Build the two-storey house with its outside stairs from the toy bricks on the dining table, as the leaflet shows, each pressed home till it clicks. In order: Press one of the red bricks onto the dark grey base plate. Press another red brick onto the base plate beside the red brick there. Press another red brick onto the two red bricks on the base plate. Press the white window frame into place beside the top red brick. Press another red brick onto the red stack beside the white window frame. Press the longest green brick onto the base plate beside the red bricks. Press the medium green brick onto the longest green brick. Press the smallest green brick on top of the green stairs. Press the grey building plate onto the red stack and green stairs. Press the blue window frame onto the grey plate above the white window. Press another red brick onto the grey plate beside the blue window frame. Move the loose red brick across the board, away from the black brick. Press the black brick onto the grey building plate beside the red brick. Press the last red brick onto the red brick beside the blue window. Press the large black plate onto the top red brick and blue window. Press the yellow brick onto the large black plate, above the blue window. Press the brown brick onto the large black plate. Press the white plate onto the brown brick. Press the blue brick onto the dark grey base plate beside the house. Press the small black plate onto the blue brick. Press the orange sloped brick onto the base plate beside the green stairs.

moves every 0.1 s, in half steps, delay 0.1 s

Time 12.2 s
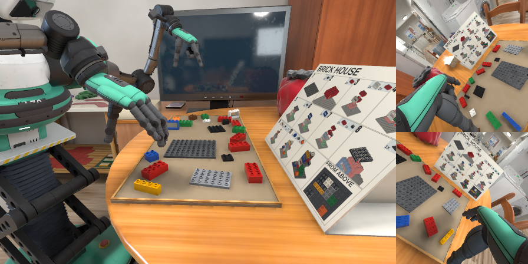C520 R465535347500600500600500498096t515488623i521606624m504606625r487607622l472604602e393493277 L487501459501600500408501540071t515512623i516395624m506456574r490460566l479461559e427522499

R492542463500472500500
R496522481
hold
R500500500500500500500
hold
R500498500
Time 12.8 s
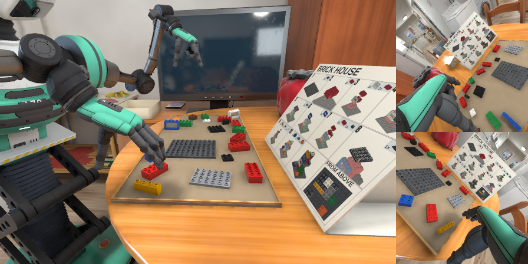C520 R464545339500600500598500519096t515488623i521606624m504606625r487607622l472604602e383499270 L487501459501600500408501540071t515512623i516395624m506456574r490460566l479461559e427521499

L500500500
L504504499498498501500
L509508496495498503500
L516514492490496506500e508512492
L522518487488496507500e513516487
L529524482486494509500e519520482
